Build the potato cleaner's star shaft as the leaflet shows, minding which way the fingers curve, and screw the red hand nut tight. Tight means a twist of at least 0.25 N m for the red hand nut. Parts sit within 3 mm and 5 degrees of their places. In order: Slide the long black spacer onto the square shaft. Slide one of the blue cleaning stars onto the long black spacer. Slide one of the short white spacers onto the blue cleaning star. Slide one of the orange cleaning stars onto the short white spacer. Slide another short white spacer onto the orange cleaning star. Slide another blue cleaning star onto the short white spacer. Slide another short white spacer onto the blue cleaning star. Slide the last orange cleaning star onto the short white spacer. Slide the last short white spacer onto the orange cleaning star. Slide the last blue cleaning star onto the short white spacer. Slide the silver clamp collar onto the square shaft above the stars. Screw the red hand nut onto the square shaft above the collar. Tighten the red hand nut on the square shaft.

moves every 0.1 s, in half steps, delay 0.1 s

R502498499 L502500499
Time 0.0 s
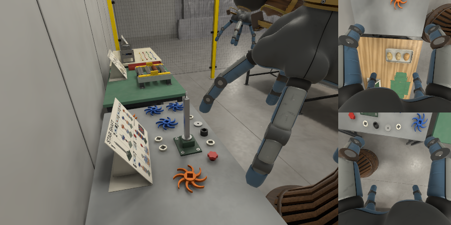C528 R596544545473596490538520590195t500390679i609500679m500609679r391500679e709514576 L539543313487598515549493587195t500610679i610500679m500390679r390500679e561487403

B501497503
R501498496 B504491510
B509482520
B513473529
B517464538
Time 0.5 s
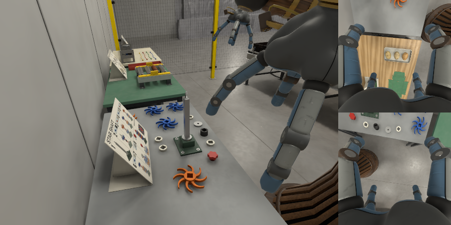C528 R588543546474596489533520592195t500390679i609500679m500609679r391500679e699514584 L544544311486598515545493589195t500610679i610500679m500390679r390500679e561487404

B521457546
B525452553
L502498499 B527447558
B529443563
B531441566
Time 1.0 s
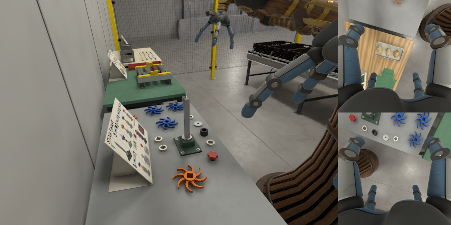C528 R563544551476596484516520597195t500390679i609500679m500609679r391500679e670514605 L561543312484598512528493596195t500610679i610500679m500390679r390500679e562487405

B532440567
B531441566
B530442564
L503500497 B528445561
B526449556
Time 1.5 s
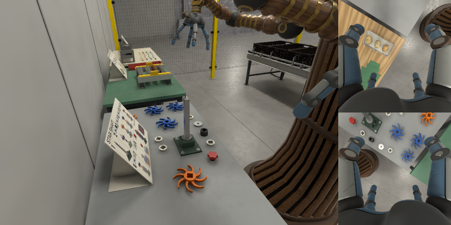C528 R523544548482596478489520597195t500390679i609500679m500609679r391500679e607514630 L587543317481598507501493600195t500610679i610500679m500390679r390500679e562487407

B523455550
B519462543
B515469534
B511477525
B506486516
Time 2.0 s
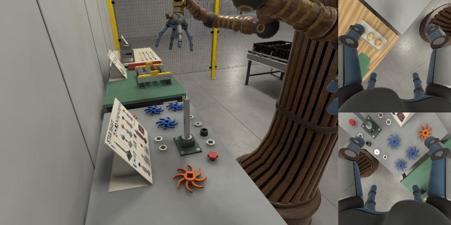C528 R503544542485596476476520595195t500390679i609500679m500609679r391500679e577514635 L599543323480598504487493599195t500610679i610500679m500390679r390500679e562487407

hold
hold
hold
hold
hold
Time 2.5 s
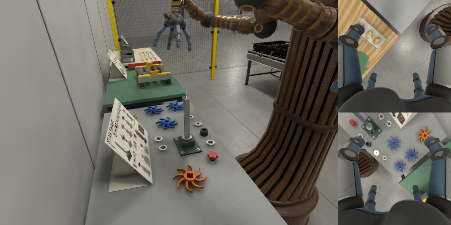C528 R502543541485596476474520594195t500390679i609500679m500609679r391500679e571514635 L601543323480598504485493599195t500610679i610500679m500390679r390500679e562487408

hold
hold
hold
hold
hold
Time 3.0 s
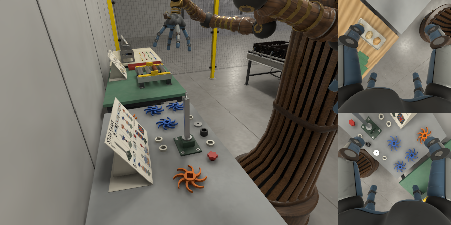C528 R502544541485596476474520594195t500390679i609500679m500609679r391500679e571514635 L601543323480598504485493599195t500610679i610500679m500390679r390500679e562487408

Lt500500499i498500500m500502500r502500500
Lt500483505i482500505m500518505r518500505
Lt500482505i482500505m500518505r518500505
Lt500483504i482500504m500518504r518500504
Lt500490501i482500503m500518503r513500502
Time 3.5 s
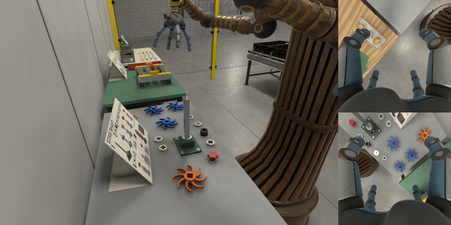C528 R501544541485596476474520594195t500390679i609500679m500609679r391500679e571514635 L601543323480598504485493599164t500592684i592500684m500408684r408500684e562487408

Lt500492501i482500502m500518502r510500501
Lt500492500i482500501m500518501r508500500
Lt500492499i487500500m500513500r507500499
Lt500493499i490500499m500510499r506500499
Lt500491498i493500499m500507499r506500499
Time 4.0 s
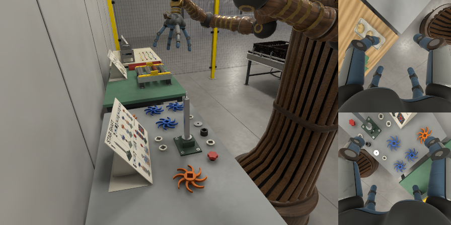C528 R502544541485596476474520594195t500390679i609500679m500609679r391500679e571514635 L601543323480598504485493599126t500578683i568500685m500432685r422500684e562487408

Lt500489497i494500498m500506498r506500498
Lt500488497i494500498m500506498r506500499
Lt500491497i495500498m500505498r506500498
Li495500498m500505498r506500498
L504500499i495500498m500505498r506500498
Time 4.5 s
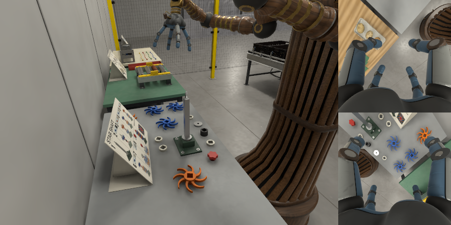C528 R502544541485596476474520594195t500390679i609500679m500609679r391500679e571514635 L601543323480598504485493599103t500563679i559500682m500441682r431500681e562487408

Li495500498m500505498r505500498
Li495500498m500505498
Li497500498m500503498r502500499
hold
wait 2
L500502498498502500500
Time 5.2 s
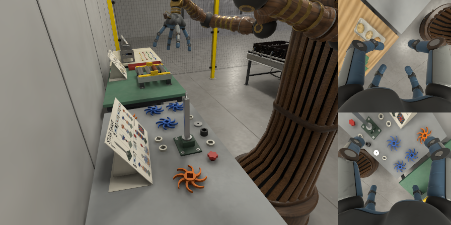C528 R502544541485596476474520594195t500390679i609500679m500609679r391500679e571514635 L601543323480598504485493599095t500562679i552500679m500448679r437500679e562487408

L495504497494508499500
L487508495490512500500
L481512495486516499500
L473514493482520498500
L469514493476524496500e487518553
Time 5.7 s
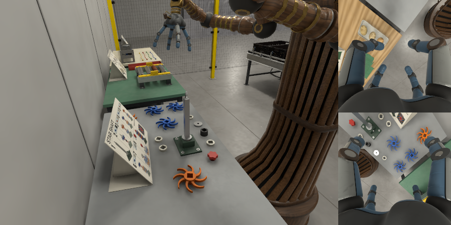C528 R502544541485596476474520594195t500390679i609500679m500609679r391500679e571514635 L596546322482598496498504600095t500562679i552500679m500448679r437500679e560490414

L463514493474528496500
L458512494470532495500
L454510495466534494500e486536575
L450506496465536494500e491532582
L447502498463536493500e494536587
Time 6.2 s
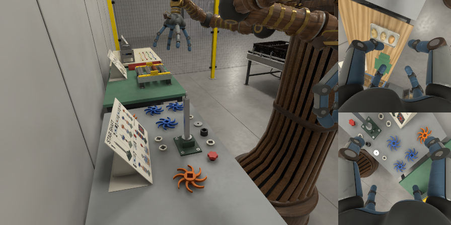C528 R501544541485596476474520594195t500390679i609500679m500609679r391500679e571514635 L584549320482595474529531591095t500562679i552500679m500448679r437500679e557497432

L445498499461536493500e495544587
L446492503459536490500e501544591
L447488508458536488500e507544592
L448482510457534490500e511544591
L451476515459532490500e514544586
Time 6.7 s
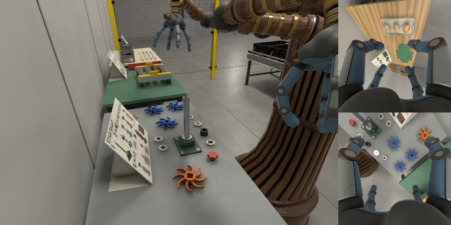C528 R501544541485596476474520594195t500390679i609500679m500609679r391500679e571514635 L568546320477581446559555558095t500562679i552500679m500448679r438500679e558507456

L455474518460530488500e519542585
L458470519460526488500e523542586
L464468522463524491500e524538580
L469468526465520492500e526540570
L474468525469516493500e526538564
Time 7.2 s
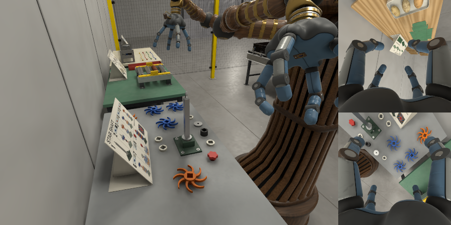C528 R501544541485596476474520594195t500390679i609500679m500609679r391500679e570514635 L556537326469561427576562520095t500562679i552500679m500448679r438500679e564517476

L478470522473514493500e524528553
L485474519477512494500e522526546
L490478516481508495500e520522538
L493482513484506496500e517520533
L496488509488504497500e513514522
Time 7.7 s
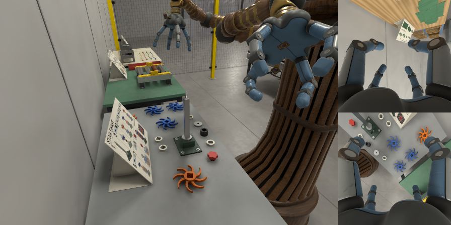C528 R502544541485596476474520594195t500390679i609500679m500609679r391500679e570514635 L551530331464547419580560499095t500562679i552500679m500448679r438500679e569522488

L499492504494502501500
hold
L505502497500500500500
hold
hold
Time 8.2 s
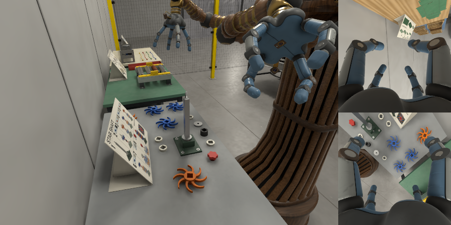C528 R501544541485596476474520594195t500390679i609500679m500609679r391500679e570514635 L550529332463545418580559497095t500562679i552500679m500448679r438500679e570523489

Le498510500
L502498499e495538488
Le491568479
L503500497e489582469
Le491584469
Le493582461
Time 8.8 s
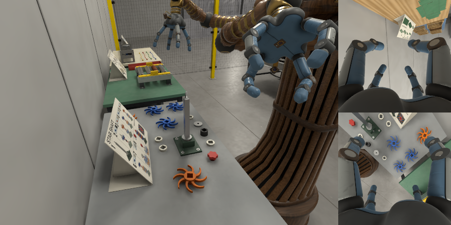C528 R501544541485596476474520594195t500390679i609500679m500609679r391500679e570514635 L550528332464545418580559497095t500562679i552500679m500448679r438500679e568540483

Le495578460
Le498576458
Le501574455
Le501572451
Le504568450
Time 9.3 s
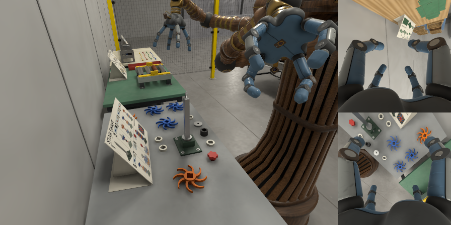C528 R501544541485596476474520594195t500390679i609500679m500609679r391500679e570514635 L550528332464545418580559497095t500562679i552500679m500448679r438500679e567559471

Le505562446
Le507560446
Le509560445
Le512556443
Le512552441
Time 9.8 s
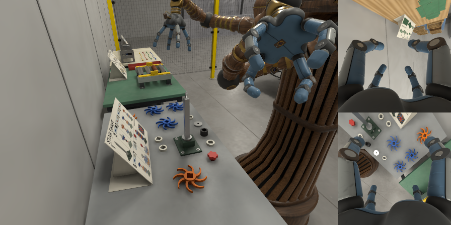C528 R501544541485596476474520594195t500390679i609500679m500609679r391500679e570514635 L550529332464545418581559497095t500562679i552500679m500448679r438500679e569575456

Le512548441
Le514544442
L503498497e516540442
Le518538441
Le518536441
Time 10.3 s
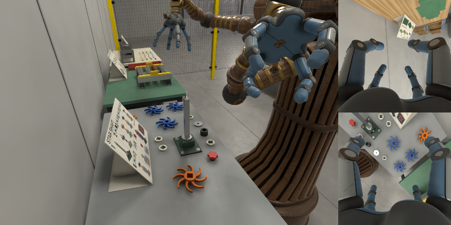C528 R501544541485596476474520594195t500390679i609500679m500609679r391500679e571514635 L550528332464545418581559497095t500562679i552500679m500448679r438500679e573587440

Le518532443
Le517528445
Le520526443
Le520524443
Le519520445
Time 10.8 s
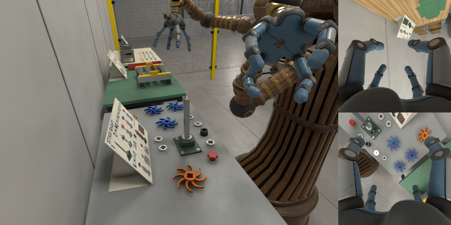C528 R501544541485596476474520594195t500390679i609500679m500609679r391500679e571514635 L550529332464545418581559497095t500562679i552500679m500448679r438500679e578594424

Le521518447
Le521516447
Le521514447
Le521512447
Le523510448
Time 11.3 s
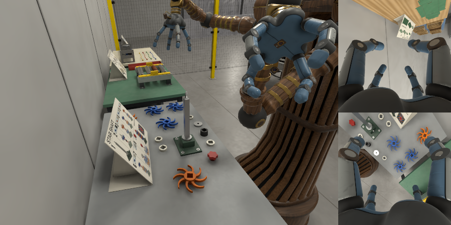C528 R502544541485596476474520594195t500390679i609500679m500609679r391500679e571514635 L550529332464545418581559497095t500562679i552500679m500448679r438500679e583598410

Le518508461
hold
hold
hold
hold
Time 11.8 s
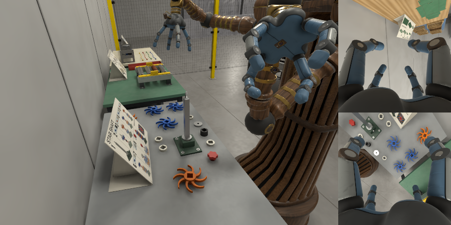C528 R502544541485596476474520594195t500390679i609500679m500609679r391500679e571514635 L550529332464545418580559497095t500562679i552500679m500448679r438500679e585599405

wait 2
L505498497
L503496495500502502500
L503496495499502504500
L504494493501504506500e504502491
L504492491501504506500e506500485
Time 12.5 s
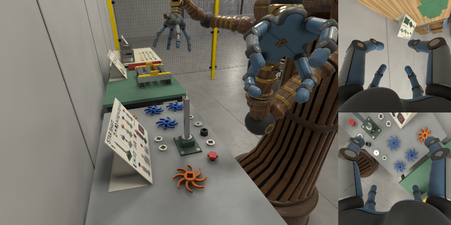C528 R501544541485596476474520594195t500390679i609500679m500609679r391500679e571514635 L550528331462544419579561496095t500562679i552500679m500448679r438500679e585599404

L507488487501504506500e504500482
L505486487500506508500e504500482
L505484487498508510500e507500481
L508482485497510512500e509500480
L510478486499510512500e510500476
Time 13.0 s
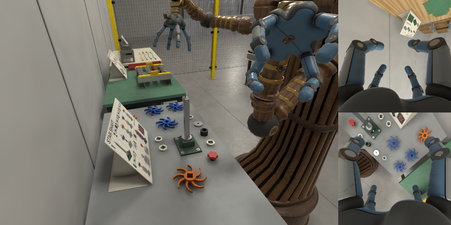C528 R501544541485596476474520594195t500390679i609500679m500609679r391500679e571514635 L550524329454540421574566491095t500562679i552500679m500448679r438500679e587598398

L512476486497510512500e510498474
L513474489497512514500e513500472
L513470491496514516500e514500468
L514466493494516515500e516498467
L515464497493516513500e517498465
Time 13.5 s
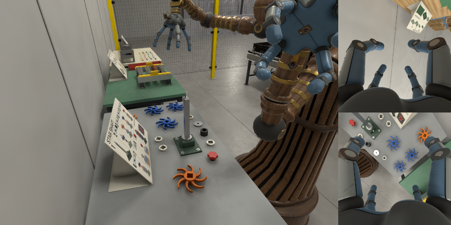C528 R501544541485596476474520594195t500390679i609500679m500609679r391500679e571514635 L552518326443533425565574482095t500562679i552500679m500448679r438500679e589597391

L516458502489518512500e519498463
L512456509485520511500e521498462
L509452521482524508500e522496460
L502446535473528502500e523492456
L486440556459534492500e523488454
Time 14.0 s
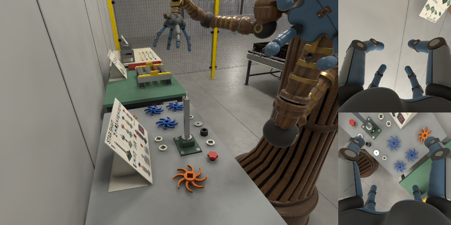C528 R502544541485596476474520594195t500390679i609500679m500609679r391500679e571514635 L554504330426517435552575460095t500562679i552500679m500448679r438500679e595594378

L468442581445538481500e523484454
L454454596437540472500e520484458
L449472603431538469500e519486465
L446486604430536467500e514488468
L446498604432534467500e514486468
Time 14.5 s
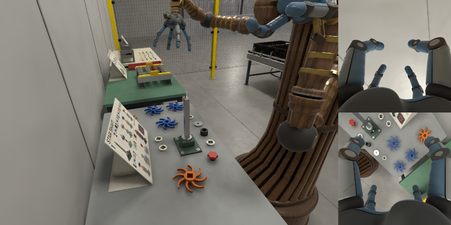C528 R502544541485596476474520594195t500390679i609500679m500609679r391500679e571514635 L542493355410506457543528414095t500562679i552500679m500448679r437500679e599589366

L451512603431534469500e517486471
L454526604429536469500e519490472
L459536603429536469500e519488472
L464548600431536469500e521486472
L471560596433538470500e523488473
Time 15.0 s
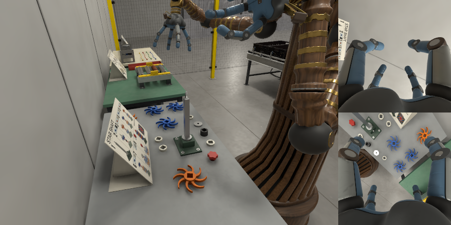C528 R502544541485596476474520594195t500390679i609500679m500609679r391500679e571514635 L529499384403514479513458410095t500562679i552500679m500448679r437500679e603584358

L476570591435540470500e525488471
L481578586439540471500e523484471
L488580584443542472500e524480469
L493582581451542474500e525472465
L496582575459542474500e526464461
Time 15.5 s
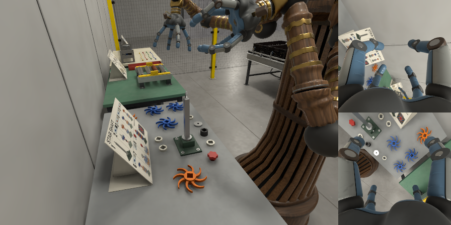C528 R501544541485596476474520594195t500390679i609500679m500609679r391500679e571514635 L523520409406534500470418452095t500562679i552500679m500448679r437500679e609578349

L502580570467542474500e525456457
L507576563477540476500e530448454
L510570554487534476500e530446454
L514564543495528476500e528444459
L517558533502522476500e527446463
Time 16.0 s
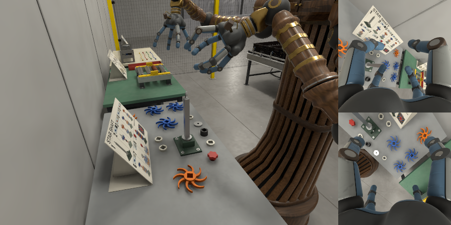C528 R502544541485596476474520594195t500390679i609500679m500609679r391500679e571514635 L524542427419556519442420486095t500562679i552500679m500448679r437500679e616564337

L517554523504518476500e529448466
L519548517506514477500e526450469
L520544511507510479500e525452475
L519542507507508479500e524456477
L520538503509506480500e526458479
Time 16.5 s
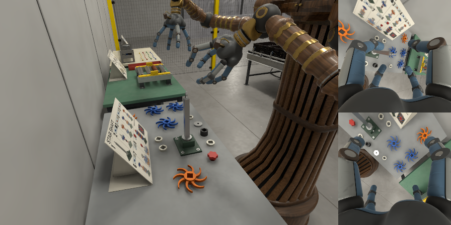C528 R502544541485596476474520594195t500390679i609500679m500609679r391500679e571514635 L530557432435570531425434492095t500562679i552500679m500448679r437500679e624551329

L518534500509502481500e521460482
L517530498508500483500e518464486
L517526498508500485500e517468488
L515524495507500487500e519472488
L514520493505500489500e514476491
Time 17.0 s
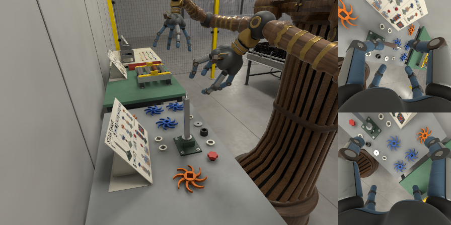C528 R501544541485596476474520594195t500390679i609500679m500609679r391500679e571514635 L534566433447577537416448488095t500562679i552500679m500448679r437500679e630541325

L512516495505498489500e508480494
L509512496504498491500e505484495
L509508496503500495500e504486499
L507504498503500497500e507490496
L504502499
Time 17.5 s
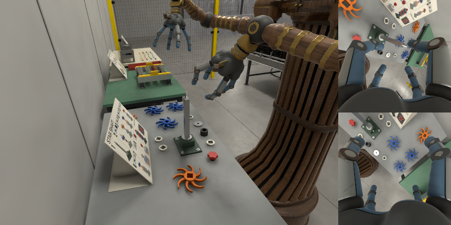C528 R501544541485596476474520594195t500390679i609500679m500609679r391500679e570514635 L537570432453579539412455485095t500562679i552500679m500448679r437500679e632536323

hold
L502500499
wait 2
Rt500501500
Rt500521508i490501504m500490504r510500504
Rt500560512i469502511m500469511r531502511
Rt500594501i443504512m499443512r557503512
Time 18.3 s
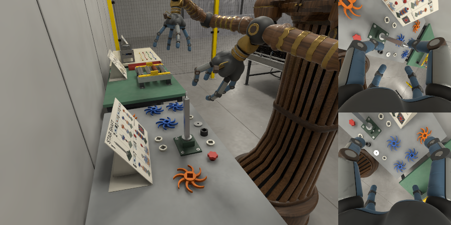C528 R502544541485596476474520594180t500404685i604501681m500604681r396500681e571514635 L537570431453579540412455485095t500562679i552500679m500448679r437500679e633536323

Rt500610473i433504505m499433505r567503505
Rt500573472i454503501m499454501r546502501
Rt500534481
Rt500509493i496501500m500497500r503500500
Rt500500499i494499496m500495496r506499496
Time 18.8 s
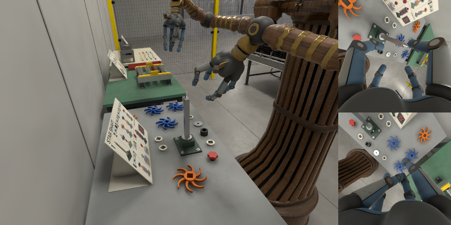C528 R502544541485596476474520594000t500524664i537505691m499537691r463504691e571514635 L537570431453579540412455485095t500562679i552500679m500448679r437500679e633536323

Rt500492506i492497483m501492483r508498483
Rt500487509i491496459m501491459r509497459
Rt500483511i504496450m501503450r496497450
Ri510498466m501503458r489499463
Rt500487509m500498472
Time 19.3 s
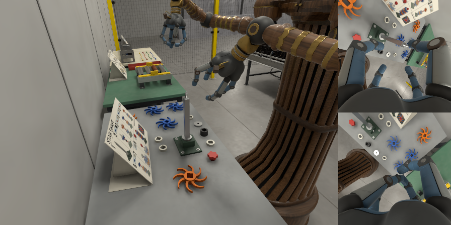C528 R502544541485596476474520594000t500513671i526501642m500531647r474500642e571514635 L537570431453579540412455485095t500562679i552500679m500448679r437500679e633536323

Rt500491505i506500497m500503493r494500495
Ri503500496m500502498
Rt500488505r507500502
Rt500487505r506500502
Rt500486505r501500504
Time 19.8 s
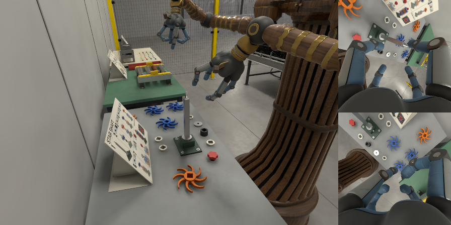C528 R502544541485596476474520594019t500496680i534500633m500534632r469500634e571514635 L537570431453579540412455485095t500562679i552500679m500448679r437500679e633536323

Rt500486504r497500506
Rt500486503
Rt500486503r498500505
Rt500486502r498500505
Rt500486502r498500505
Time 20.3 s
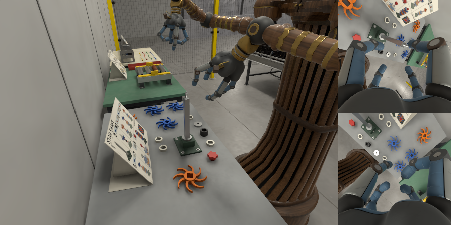C528 R502544541485596476474520594042t500473686i534500632m500534632r468500642e571514635 L537570431453579540412455485095t500562679i552500679m500448679r437500679e633536323

Rt500486501r498500505
Rt500486500r498500505
Rt500486500r497500505
Rt500486499r497500505
Rt500486498r497500505
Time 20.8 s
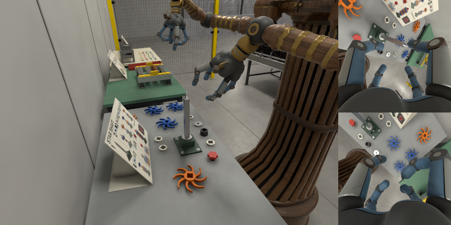C528 R502544541485596476474520594065t500450687i534500632m500534632r464500650e571514635 L537570431453579540412455485095t500562679i552500679m500448679r437500679e633536323

Rt500486498r497500505
Rt500487497r497500505
R504498499t500487497r497500504
Rt500490497r497500504
R504496501t500497497r497500504
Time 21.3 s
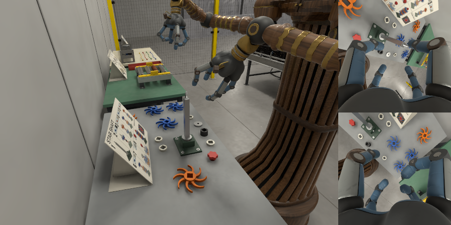C528 R502544541485596476474520594087t500428683i534500632m500534632r459500658e571514635 L537570431453579540412455485095t500562679i552500679m500448679r437500679e633536323

Rt500502498r497500504
Rt500505498r497500504
Rt500506498r496500504
R504510501501494502500t500504498r496500504 L506510508
R507528506503486505500r496500504 L510530519
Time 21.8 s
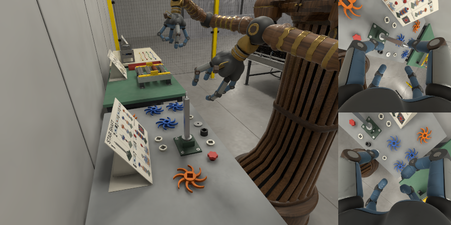C528 R502544541485596476473520594083t500432679i534500632m500534632r454500664e571515636 L537571432453579540412455485095t500562679i552500679m500448679r437500679e632537323

R507546512506474508500r496500504 L514556534502498500500
R510558517509462513500r496500504 L519580550503498503500
R514564520513452515500r496500504e517546516 L522598561503498505500
R514566518514444518500r496500503 L527608568503496505500
R514564518514442518500r495500503 L528614571505496505500
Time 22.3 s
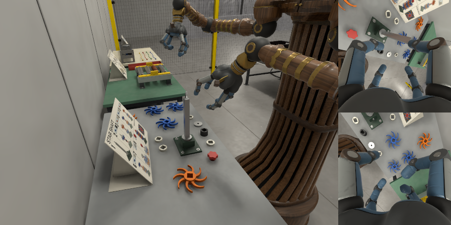C528 R504558545483596479441508581082t500433679i534500632m500534632r447500671e575527640 L541591444451577541413454483095t500562679i552500679m500448679r437500679e629556329

R514562518516442518500r495500503e523538514 L528616571505496505500
R512560517517442516500r495500503e523528514 L528616571505496505500
R513556515517442516500r495500503e522526511 L529616569505496503500
R513554513519442517500r495500503 L528610564505496503500
R511552513519442517500r495500503 L523600559503496505500e526592556
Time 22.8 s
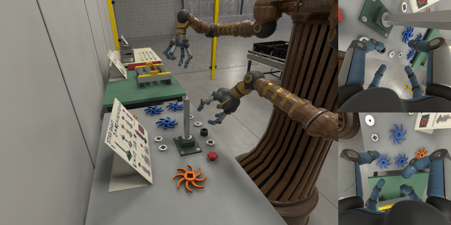C528 R507576550478596482408486536082t500433679i534500632m500534632r439500676e583536644 L548623463447573543415452477095t500562679i552500679m500448679r437500679e632586342

R511552513519442515500r495500502 L519580548e522572546
R511550515520442513500r496500502 L515558532502498500500
R511548513521442513500 L510534519
R511548513521442513500e520504511 L504514507
R512550511521442513500
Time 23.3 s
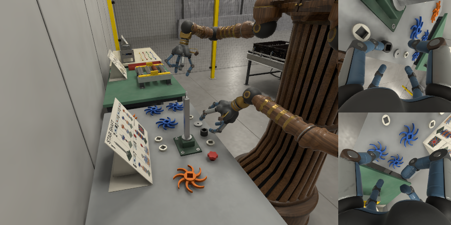C528 R509590554474596487407471478082t500433679i534500632m500534632r433500679e589540646 L551639474445571543417451475095t500562679i552500679m500448679r437500679e636598350

R511548513521442513500
R511548513522442511500
R511548513522444511500e515492508 L502498499
R511548513524444512500
R511548513524442510500
